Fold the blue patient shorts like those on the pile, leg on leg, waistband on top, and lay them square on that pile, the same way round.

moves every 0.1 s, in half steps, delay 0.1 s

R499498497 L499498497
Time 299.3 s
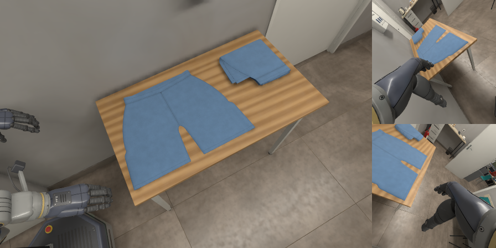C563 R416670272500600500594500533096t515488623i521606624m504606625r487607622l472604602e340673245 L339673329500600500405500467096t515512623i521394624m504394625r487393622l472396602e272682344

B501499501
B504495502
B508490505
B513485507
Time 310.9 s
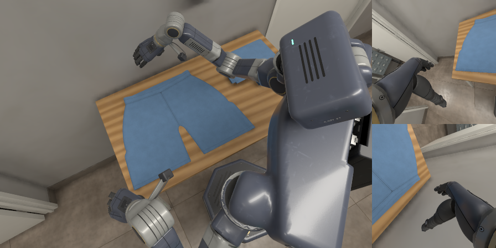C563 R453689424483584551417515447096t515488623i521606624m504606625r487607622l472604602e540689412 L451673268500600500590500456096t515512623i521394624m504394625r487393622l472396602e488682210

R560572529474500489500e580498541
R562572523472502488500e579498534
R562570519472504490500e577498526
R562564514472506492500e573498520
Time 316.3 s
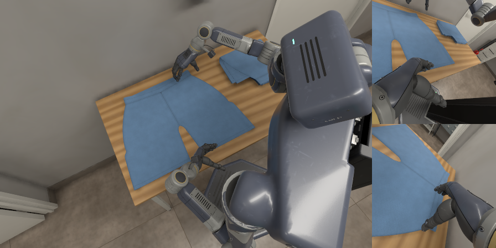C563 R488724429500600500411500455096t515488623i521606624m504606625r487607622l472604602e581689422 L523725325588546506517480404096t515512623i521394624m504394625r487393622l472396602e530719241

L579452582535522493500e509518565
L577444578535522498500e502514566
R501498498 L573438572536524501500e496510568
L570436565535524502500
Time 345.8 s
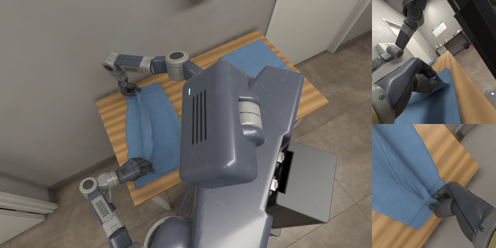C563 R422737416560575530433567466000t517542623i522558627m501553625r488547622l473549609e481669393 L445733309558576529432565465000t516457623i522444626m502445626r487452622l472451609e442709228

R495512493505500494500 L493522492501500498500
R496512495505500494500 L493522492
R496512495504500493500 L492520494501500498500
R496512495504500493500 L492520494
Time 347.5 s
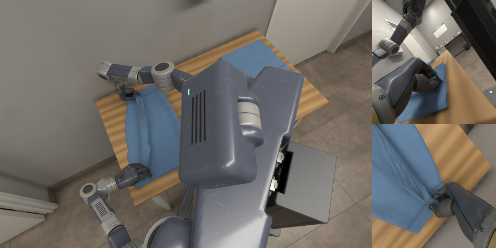C563 R420742414566567533440574470000t517542623i522558627m501553625r488547622l473549609e470669382 L441743306560574530434567466000t516457623i522444626m502445626r487452622l472451609e441708230

Li499511495m503499498r501491500l499493500
Li499491500m503491499l499492501
Li498488502m502490500r502491500l496484503
Li498480501m501484503r501481505l497483502
Li499480500m500482503r501481504l498483501
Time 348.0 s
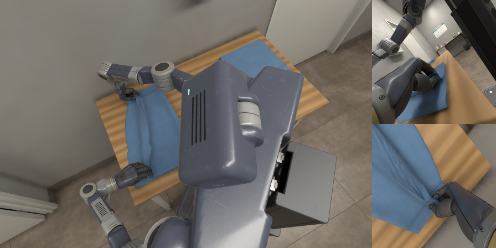C563 R420742414566567533440574470000t517542623i522558627m501553625r488547622l473549609e470669382 L441743306560574530434567466000t518438614i521425628m504431627r489441623l469439612e441708230

Li501480498m500483502r500481503l500482499
Li501485497m500485499r499483500l501482498
Li501488497m500486498r499483499l503482496
Lt501496496m500486497r499484498l504483494
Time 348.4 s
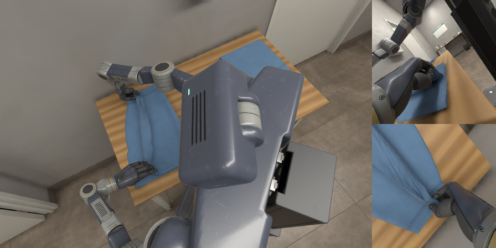C563 R420742414566567533440574470000t517542623i522558627m501553625r488547622l473549609e470669382 L441743306560574530434567466002t521422602i521400626m504410629r489416627l469415611e441708230

Li500496499m500486497r499485497l503486494
Lr499486496l501488494
Lr500489497
hold
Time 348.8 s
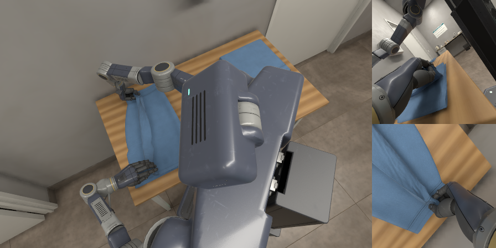C563 R420742414566567533440574470000t517542623i522558627m501553625r488547622l473549609e470669382 L441743306560574530434567466011t522421600i521394624m504395626r487397623l472398603e441708230

hold
Lm500499500
L502498501
hold
L503500499
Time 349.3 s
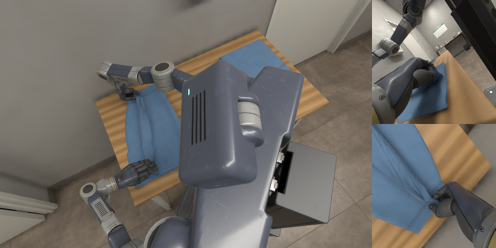C563 R420742414566567533440574470000t517542623i522558627m501553625r488547622l473549609e470669382 L441743307560574530434567466012t522421600i521394624m504394626r488393622l472397603e441708230

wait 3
Rt496503497
Rt490468502
Rt489464502
Rt490471500
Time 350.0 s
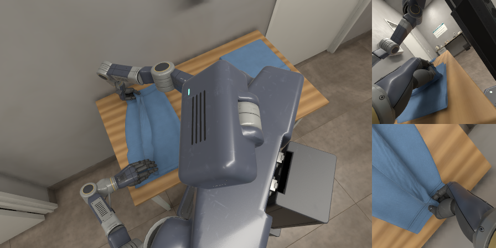C563 R420742414566567533440574470005t512522625i520540620m503545621r488547622l473549609e470669382 L441743306560574530434567466012t522421600i521394624m504394626r488393622l472397603e441708230

Rt494480498
Rt496483497
Rt498487497
hold
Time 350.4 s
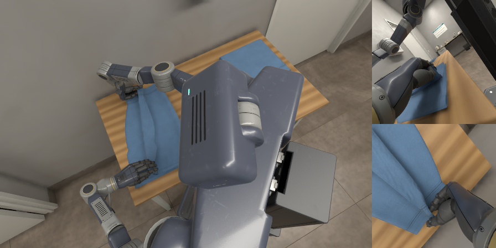C563 R420742414566567533440574470026t504494623i519528612m505541619r488547622l473549609e470669382 L441743306560574530434567466012t522421600i521394624m504394626r488393622l472397603e441708230

hold
hold
hold
R505496498498500504500t503508503i501508505m500509504r499508501l498505501 L503498499500500504500t497512509i500510502m500516500r500514501l500509504
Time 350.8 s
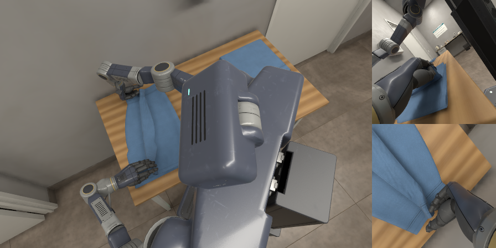C563 R420742414566567533440574470030t504490622i519528612m505541619r488547622l473549609e470669382 L442743306560574530434567466012t522421600i521394624m504394626r488393622l472397603e441708230

R505496498496500507500t511517502i502539514m499540507r498537501l497529502 L503496499498500508500t487566524i500521501r500516500
R505496498495500509500t511508502i501562513m498547507r499542501l498541499 L504496500495500509500t493588522i500511501m500505500r500505499l500502501
R505496498494500511500t508494500i501561508m500545504r501544499l501541495 L504498500495500509500t497576512i500492499m500488500r500489499l500493497
R505496498494500512500t502485498i502541500m501539499r502529498l502525494 L503498499494500511500t499548496i500484498
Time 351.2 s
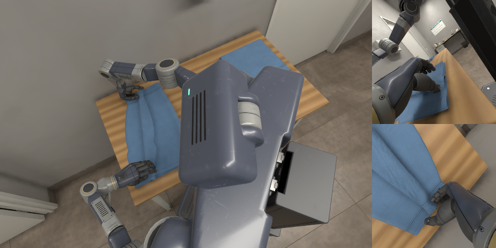C563 R420741415562572531436569468066t515499625i520579627m503580626r486585624l470588609e476670388 L442741307556578528430562465062t513481627i521406626m504402626r488401622l473404606e441708229

R505504496494500512500i501527497m501535497r502526496l502515494e529504526 L498506499494500512500t499544491l499492496
R500514496492500512500i502528493m501532495r501522495l501509495 L497512501492500512500t501545487i500497499
R498516495492500512500i502527491m501529494r501519495 L496514500491498513500t502544486e497498489
R500518496491500513500i502525490m501527494r500514495 L496516500490498515500t504542485
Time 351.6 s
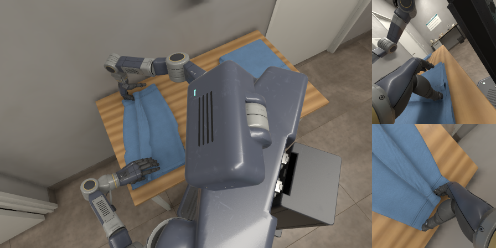C563 R421738415553580528428560465096t515488623i521599626m505602625r488610621l472602604e484670395 L443740307547585525424553463088t511498626i521396625m504394626r488394622l472396602e440707227

R502520496489500512500i502522491m500524494r500508497 L496518500491500513500t505538485
R502518496490498511500m500521495r499498500 L498518499491500513500t506531486
R502516496492498512500r499492503l500502499 L498518499492498512500t507523489
R502514496492500512500i501506496m499516496r499490503 L498514499492498512500t507514493
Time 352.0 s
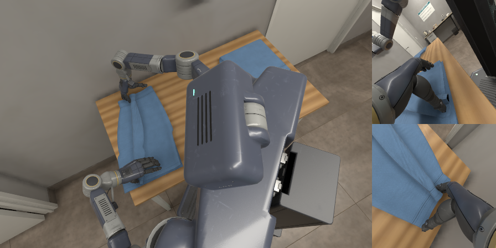C563 R421739415541588522421547461096t515487623i522617619m505612623r488614619l472603603e492674399 L443741307535592519418540459096t513527616i521395625m504394626r488394622l472396602e440707226

R505510498492500512500i500501499m499514497 L501510498492500512500t506506497
R505508498491500513500i499495502m499511498r500497501 L503506499492500512500t506501500
R508506497490500515500i499491504m499506499 L505504498494500512500t504499501
R507504499490500515500i499492503m499501500 L507502499494500512500t503495502
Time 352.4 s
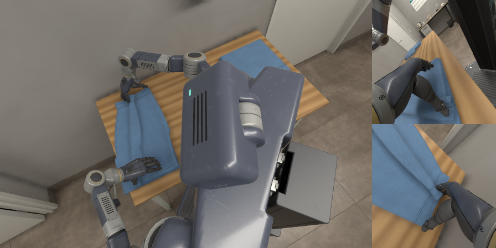C563 R421740415530594515416533458096t515487623i521611622m504621622r487607621l472604602e500678401 L442742307525596513414528457096t518526617i521395625m504394626r488394622l472396602e439706225

R507502499492500516500i500494502m499496501 L507500499493498514500t501494503
R507500499491500518500m500492502 L507498499493498514500t500493503
R507500499491500518500m500488503 L507498499493500514500t498491504
R506500501492500516500i500503499m501489502 L506500501494500515500t497492503e486488502
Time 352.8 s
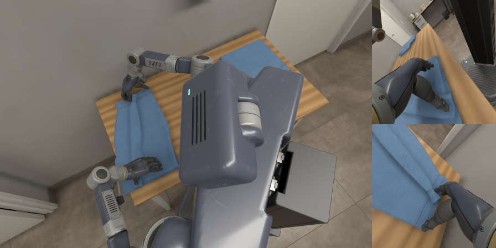C563 R421741415517598509412519456096t515488623i521601626m504614624r487607621l472604602e507683401 L443742307514599507412516455096t519518621i521395625m504394626r488394622l472396602e438705225

R506500501492500516500i500505498 L505500503495500513500t497494502
R504500500493500514500e520512497 L504500500494500512500
R505500498493500514500 L506500501494500512500
R504500500495500513500 L504502500494500511500
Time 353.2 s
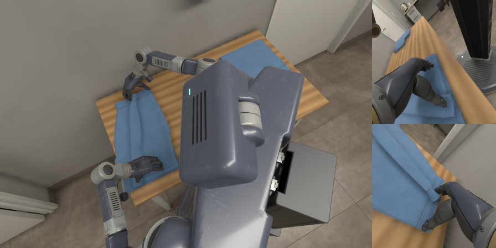C563 R422741415506600503411506455096t515488623i521602625m504607625r487607621l472604602e512686400 L444742308504600502411504455096t516513623i521395625m504394626r488394622l472396602e436703225

R504502500496500512500i500504499 L505500498495500509500
R504500500494500511500 L504500497495500509500
R503500499495500509500 L503500499496500507500
R501500498497500505500
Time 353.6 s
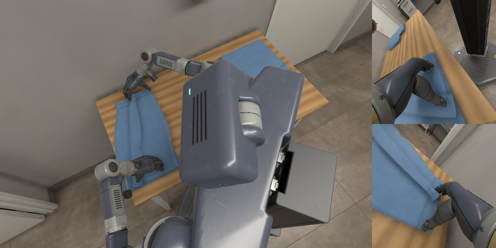C563 R422742415498600499411497455096t515488623i521606624m504607625r487607621l472604602e515689399 L444742308498600499411497455096t516512623i521395625m504394626r488394622l472396602e434702226

hold
hold
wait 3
L502500496
hold
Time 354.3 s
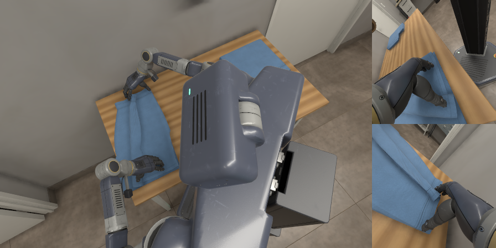C563 R422742415497600498411496455096t515488623i521606624m504607625r487607621l472604602e515689399 L444742308497600498411497455096t516512623i521395625m504394626r488394622l472396602e434702226

hold
L501500498
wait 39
R502490496 L501494498501500503500
R502482496501500498500 L501490498
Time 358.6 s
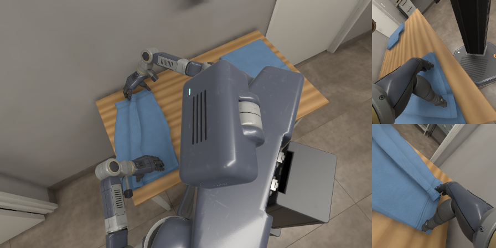C563 R422741415497600498411496455096t515488623i521606624m504607625r487607621l472604602e515689399 L444742308497600499411497455096t516512623i521395625m504394626r488394622l472396602e434702226

R503476495 L501486498499500502500
R504476493501500498500 L501484498499500502500
R506482492 L501484498499500502500
R507488490501500498500 L501486498499500502500
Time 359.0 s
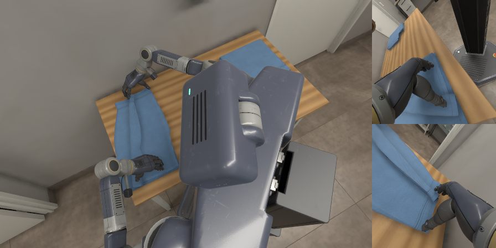C563 R423737414498600499411498455096t515488623i521606624m504607625r487607621l472604602e516688400 L444739308495600498411495455096t516512623i521395625m504394626r488394622l472396602e433701227

R511492483 L502488501498500504500
R516494477501500498500 L501488503
R523494469e527504500 L498492504499500502500
R530494459501500498500 L496496507499500502500
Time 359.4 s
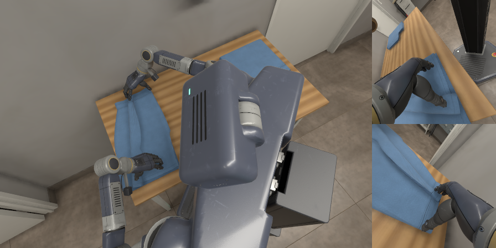C563 R426736410499600500411499455096t515488623i521606624m504607625r487607621l472604602e521689399 L444737309494600497411493455096t516512623i521395625m504394626r488394622l472396602e432700228

R537494451501500498500 L491496513498500504500
R543496443501500498500 L486496518
R547496435502500496500 L483496525500500504500
R550496429e549520480 L481496528
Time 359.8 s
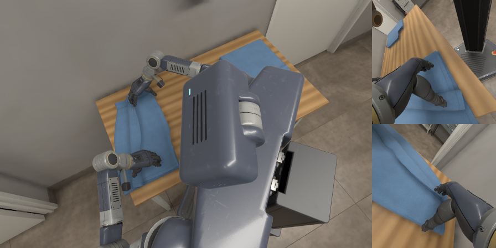C563 R435735398501600501411501455096t515488623i521606624m504607625r487607621l472604602e531694396 L441736313491600495411490455096t516512623i521395625m504394626r488394622l472396602e429698233

R554496427e550520477 L477496531499500502500
R557498426499500497500 L477498531499500502500
R555498425 L477498531500500504500
R552498426502498496500 L475498530500500504500
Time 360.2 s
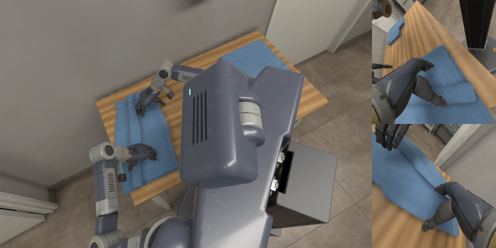C563 R447735382502600501410502456096t515488623i521606624m504607625r487607621l472604602e543699389 L435736320489599495411488455096t516512623i521395625m504394626r488394622l472396602e425694240

R550498429 L477498526498500504500
R547498435e538512470 L482500522
R544498442499500497500 L484500519
R538500448500500496500 L485502515
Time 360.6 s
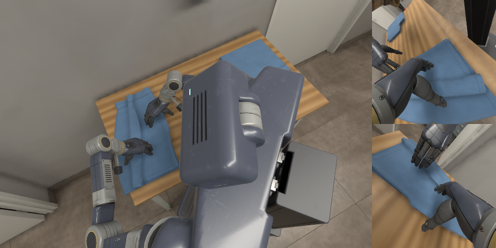C563 R457734368503600502411504455096t515488623i521606624m504607625r487607621l472604602e552702382 L430736326488599493412486455096t516512623i521395625m504394626r488394622l472396602e423691246

R530504455 L486506513
R525506461501500498500 L487508511
R523512465501500498500 L488508510
R523518469502500496500e519488498 L488510510
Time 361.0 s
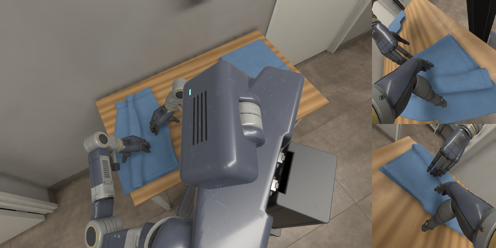C563 R463736360505600503411506455096t515488623i521606624m504607625r487607621l472604602e556704377 L427738329488599494412487455096t516512623i521395625m504394626r488394622l472396602e423690249

R520520474e519476516 L489510508
R516520477501500498500e515472523 L492510507
R514518478e509478518 L493508505
R512514481501500498500e505484512 L494506503
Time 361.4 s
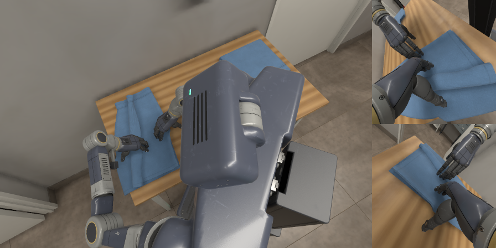C563 R467741355507600504411508455096t515488623i521606624m504607625r487607621l472604602e560698381 L425740331488599494412487455096t516512623i521395625m504394626r488394622l472396602e423690251

R508508488
hold
hold
hold
hold
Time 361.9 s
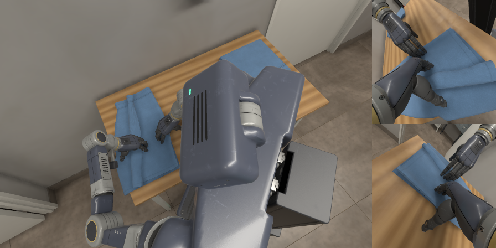C563 R468742354508600504411509455096t515488623i521606624m504607625r487607621l472604602e561697381 L425741331488599494412486455096t516512623i521395625m504394626r488394622l472396602e423689252

hold
R503500499
hold
R501500498
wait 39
R501500498 L501500498
R501502498e497494510
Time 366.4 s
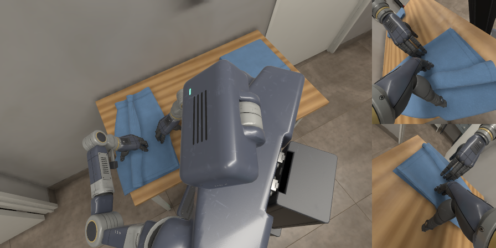C563 R468742354508600504411509455096t515488623i521606624m504607625r487607621l472604602e561697381 L425741331488599494412486455096t516512623i521395625m504394626r488394622l472396602e423689252

R501504498e496488516 L501502498
R501504498e498486517 L501502498
R501504498e496486516 L499504497
R501506498e496486516 L499504497
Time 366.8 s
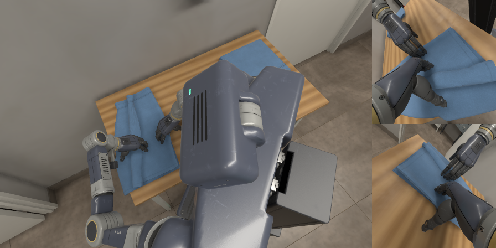C563 R468743354508600504411509455096t515488623i521606624m504607625r487607621l472604602e560694385 L424741331488599494412486455096t516512623i521395625m504394626r488394622l472396602e423690252

R503506499e496486516 L500504496
R503504499e496484516 L502504496
R501504498e494486515
L501500498
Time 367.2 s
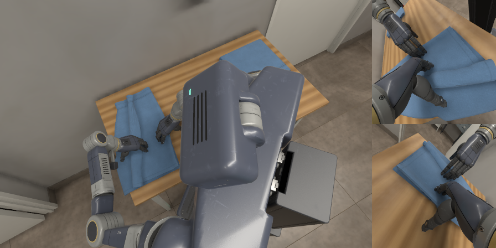C563 R468744354508600504411509455096t515488623i521606624m504607625r487607621l472604602e560691388 L424742331488599494412486455096t516512623i521395625m504394626r488394622l472396602e424690252

Rm499500501
hold
Rm499499501
hold
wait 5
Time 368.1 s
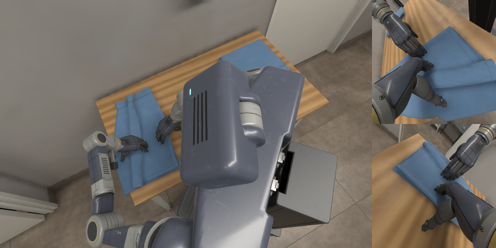C563 R467744354507600504411508455096t515488623i521606624m504607624r487607621l472604602e560691388 L424742331488599494412486455096t516512623i521395625m504394626r488394622l472396602e424690252

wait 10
Rm500500499
hold
hold
hold
Rm500500501
hold
Re496494507 L499500497
R501502498e493488514 L499502497
R501504498e492486516 L499504497
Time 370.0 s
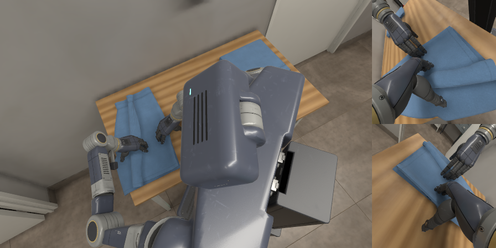C563 R467744354507600504411508455096t515487623i521606624m504606625r487607621l472604602e559689390 L424743331488599494412486455096t516512623i521395625m504394626r488394622l472396602e424690252

Re492486516
R503504499 L499500497
Rm500500501
hold
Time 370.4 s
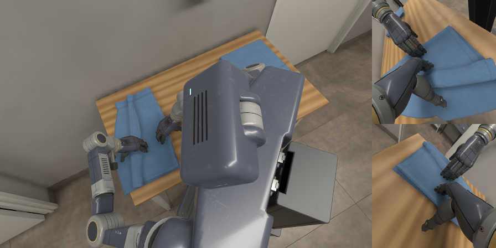C563 R467745354507600504411508455096t515487623i521606624m504606625r487607621l472604602e559687391 L424743330488599494412486455096t516512623i521395625m504394626r488394622l472396602e424690252

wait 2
L497500496
L494500495
L492498494
L490498493
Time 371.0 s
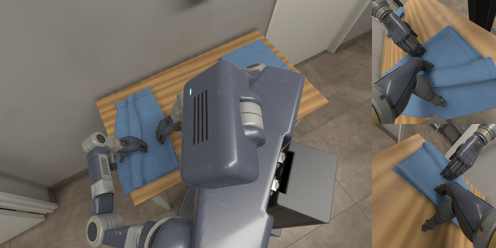C563 R467745354506600504411507455096t515487623i521606624m504606626r487607621l472604602e559687391 L423743330488599494412486455096t516512623i521395625m504393626r488394622l472396602e424690251

L488500492
L487500491
L485498490
L485498490
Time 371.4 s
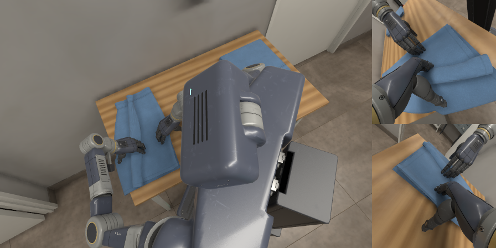C563 R467745354506600504411507455096t515487623i521606624m504606626r487607621l472604602e559687391 L420743328488599494412487455096t516512623i521395625m504393626r488394622l472396602e423690251

Rm499500500 L484500492
L484500492e493490496
L485498490
L483498489
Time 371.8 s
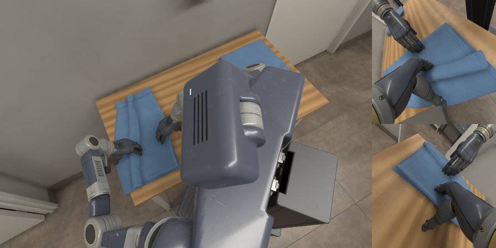C563 R468745354506600504411507455096t515487623i521606624m504606625r487607621l472604602e559687391 L416743327488599494412486455096t516512623i521395625m504393626r488394622l472396602e422688250

L485500490
L485500490
L487500491
Rm500501500 L487500491
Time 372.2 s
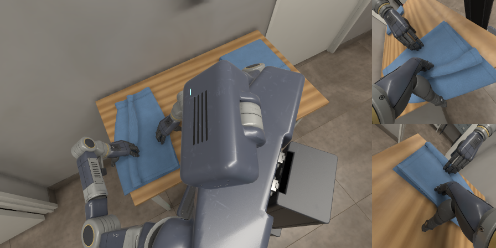C563 R468745354507600504411508455096t515487623i521606624m504606625r487607621l472604602e559687391 L413743325488599494412487455096t516512623i521395625m504393626r488394622l472396602e422688249

L488498492
L488498492
L490500493m500501499
Rm501500500 L494500495
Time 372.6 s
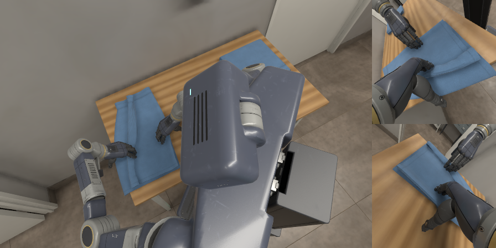C563 R468745354507600504411508455096t515487623i521606624m504607625r487607621l472604602e559687391 L410743323488599494412487455096t516512623i521395625m504393626r488393622l472396602e421687249

L496498498
hold
L501500498m500500501
Rm500500501
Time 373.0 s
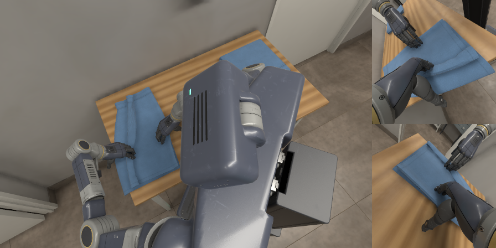C563 R467745354507600504411508455096t515487623i521606624m504607625r487607621l472604602e559687391 L409743323488599494412486455096t516512623i521395625m504394626r488393622l472396602e421687249

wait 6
Lm500499499
hold
hold
hold
Lm500500501
hold
hold
Rm500499501
hold
Lm500501500
hold
Lm500501499
hold
hold
hold
Lm500500501
Rm499500500
hold
hold
hold
hold
hold
Rm500499500
Lm500499499
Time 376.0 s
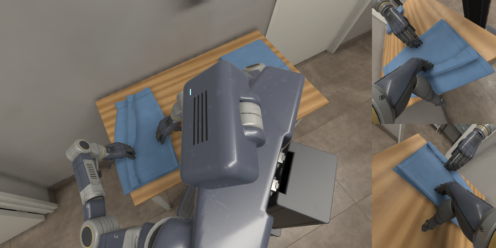C563 R467745354507600504411508455096t515487623i521606624m504607625r487607621l472604602e559687391 L409743323488599494412486455096t516512623i521395625m504393625r488393622l472396602e421687249

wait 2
Rm501500501
Lm500500501
hold
Rm500499501 L499498497
L496498495
L492500494
L488500492m500501500
L487500491
